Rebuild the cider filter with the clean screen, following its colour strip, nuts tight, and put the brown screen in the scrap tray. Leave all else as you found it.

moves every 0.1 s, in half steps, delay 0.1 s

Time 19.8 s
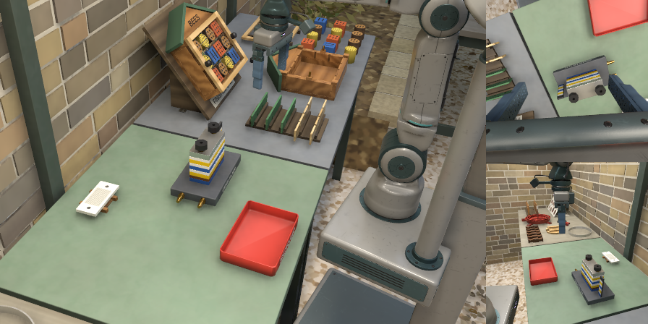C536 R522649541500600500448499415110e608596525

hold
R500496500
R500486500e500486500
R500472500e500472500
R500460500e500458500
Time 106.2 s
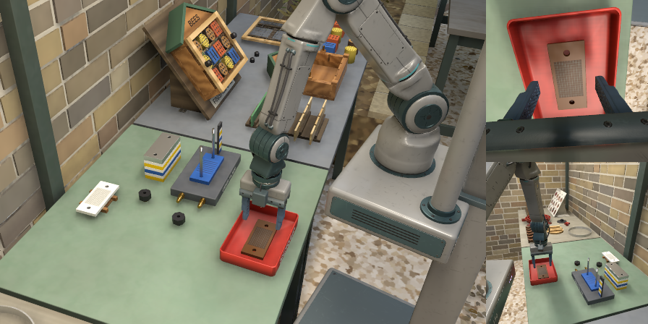C536 R520716492500600500592501460075e555577517

R482384549500520500500
R475400565500520498500
R466424587500522498500
R460444607500522500500
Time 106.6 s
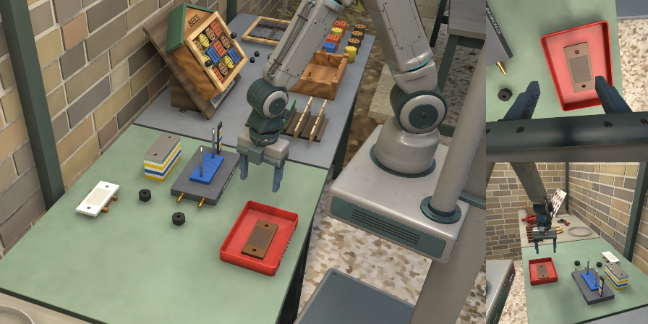C536 R516693502500600500585500448075e570568527

R454468620500522500500
R454484627502520500500
R453496625502520500500
R456500618500518500500
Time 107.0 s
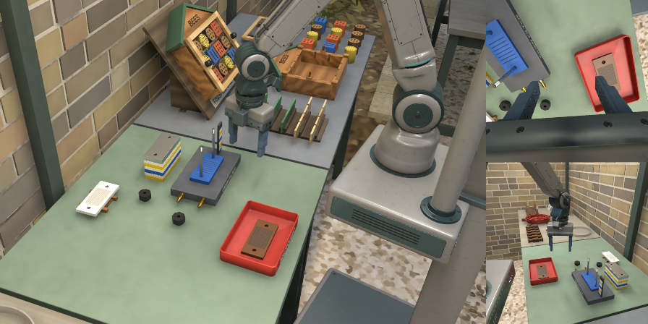C536 R508687523500600500578500437075e571568533

R462500600500514500500
R470504580500512500500
R482512549
R491520526500504500500
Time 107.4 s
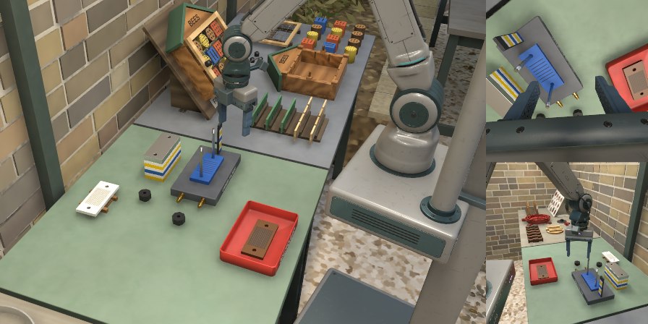C536 R500688544500600500571500429075e567571541

R496516511
hold
hold
hold
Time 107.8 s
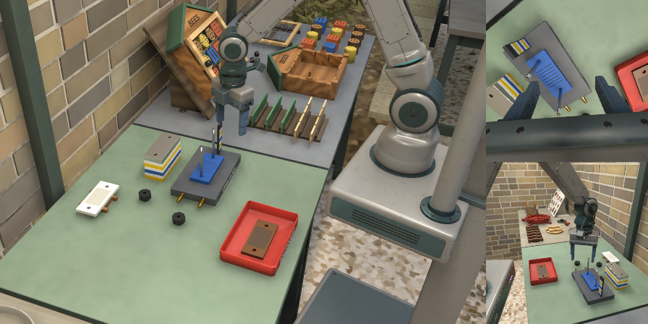C536 R499690548500600500569499428075e564572543

hold
E501500
E511501
E530503
E556506
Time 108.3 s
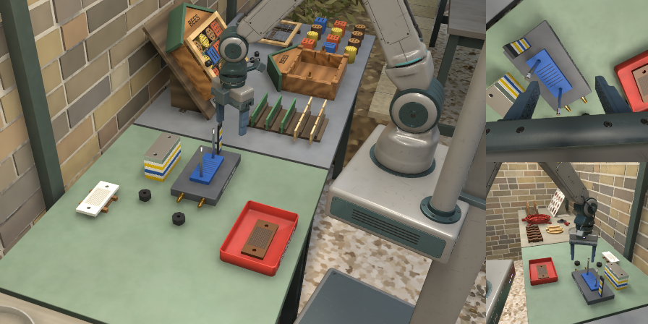C536 R499690548500600500569500428075e564572543

E584509
E611511
E636514
E656516
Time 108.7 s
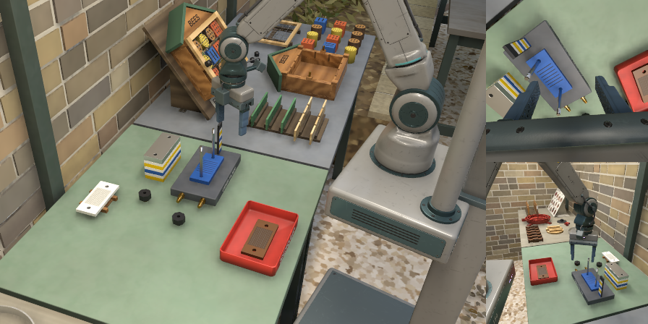C536 R499690548500600500569500428075e564572543

E672518
E682519
E687519
E687519
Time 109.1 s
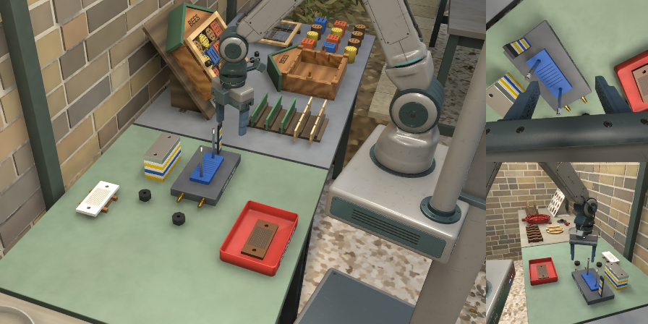C536 R499690548500600500569500428075e564572543

E681518
E669517
E653516
E632514
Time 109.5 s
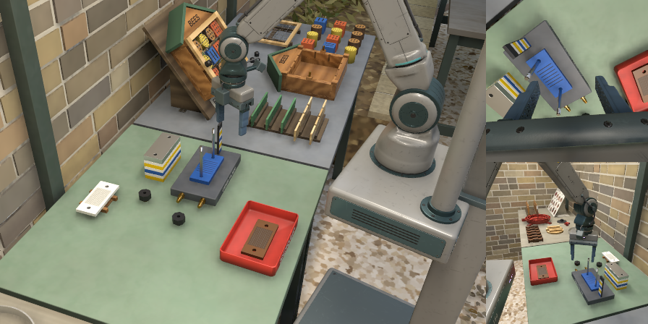C536 R499690548500600500569500428075e564572543

E608511
E579508
E549505
hold
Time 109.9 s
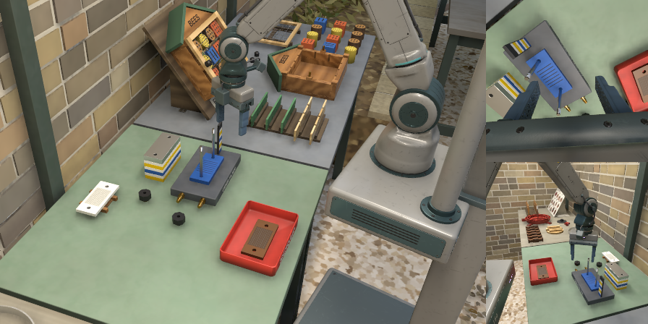C536 R499690548500600500569500428075e564572543

hold
hold
hold
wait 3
B495500502
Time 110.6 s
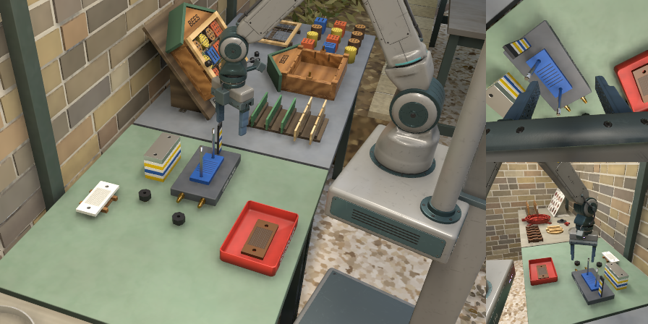C536 R499690548500600500569500428075e564572543

B486500507
B473500514
R504498497502500501500 B460499522
R502498497 B449499528
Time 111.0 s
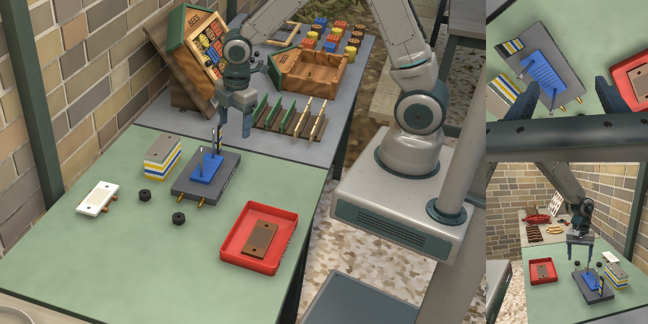C536 R504691542500600500571499430075e571572536

B441498531
B435498533
B431498535
B429498535
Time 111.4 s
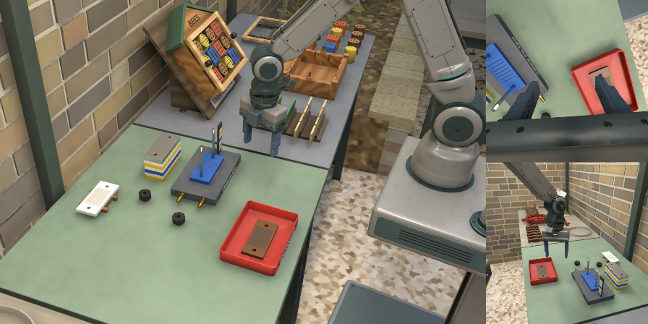C536 R524690519500600500577500436075e592572519

B430498535
B434498534
B440498530
B448498526
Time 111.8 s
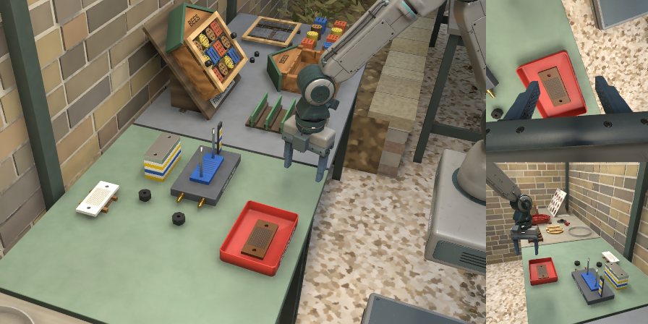C536 R549690496500600500583500444075e616572503

B457499521
B469499515
R497502503 B481500508
R497502503
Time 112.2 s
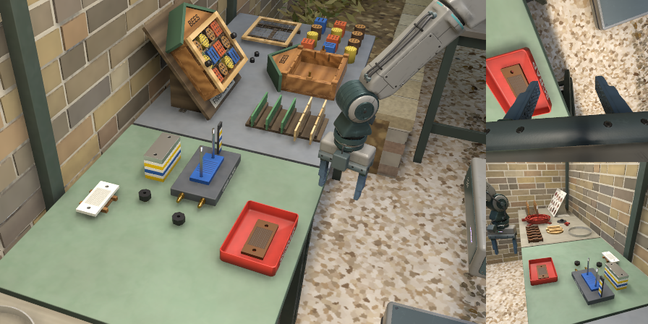C536 R563690485500600501586500448075e627572497

hold
hold
hold
hold
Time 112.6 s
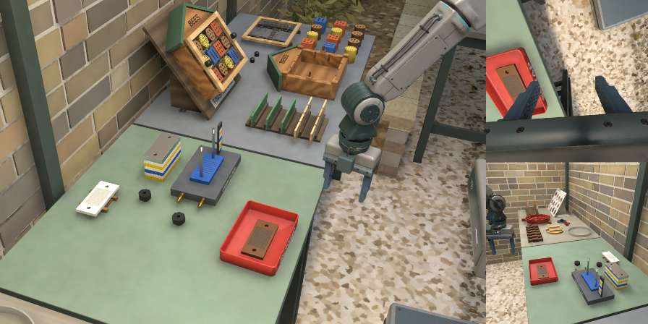C536 R565691484500600500586500449075e629572496

hold
hold
E498500
E487499
E468497
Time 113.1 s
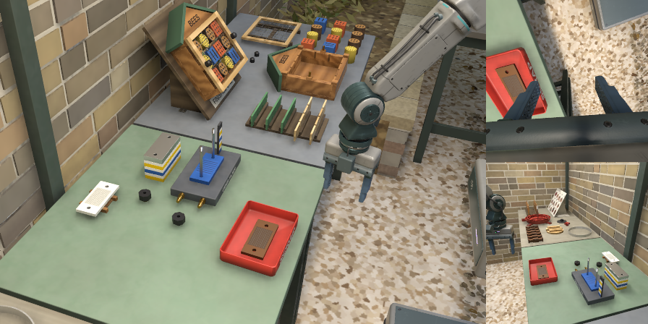C536 R565690484500600500586500449075e629572496

E444495
E418493
E394490
E371488
